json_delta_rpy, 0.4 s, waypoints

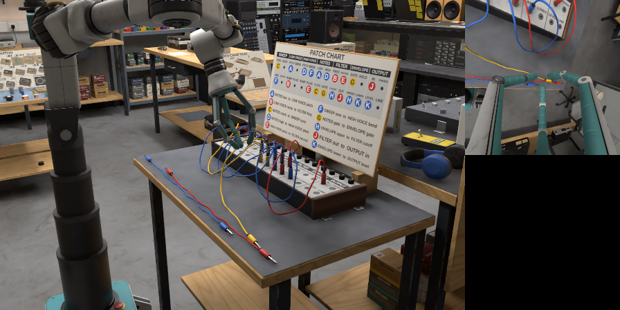R 446 -337 213, 19 -38 -91, -17 -92 35, 26, tips 0 -19 199, 17 10 199, -17 10 199. Base. Camera -19 -1448 607, 34 88 -34, 93 -37 -2

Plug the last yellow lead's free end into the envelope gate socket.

{"arm": {"position": {"x": -37.3, "y": -86.2, "z": -40.8}, "rotation": {"roll": -5.5, "pitch": -11.2, "yaw": -25.8}, "thumb": {"thumb_x": 0.0, "thumb_y": -0.4, "thumb_z": -0.2}, "index": {"index_x": -0.4, "index_y": 0.2, "index_z": -0.3}, "middle": {"middle_x": -0.5, "middle_y": -0.1, "middle_z": -0.2}}, "base": {"forward": 0.1, "left": 0.0, "turn_left": 0.0}}
